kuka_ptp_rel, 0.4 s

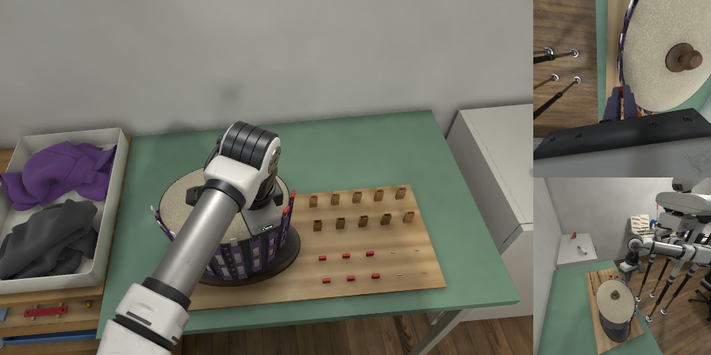R joints -91 102 79 118 79 92 42, 613 219 260, 7 5 -100, 94 32 8, 6. Torso joints 690. Base. Camera 258 189 868, 61 0 -79, -7 -100 -6

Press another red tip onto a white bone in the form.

PTP_REL {A1 0.20, A2 -1.17, A3 2.13, A4 0.48, A5 2.01, A6 -1.29, A7 -0.25}
GRIP(0.3)
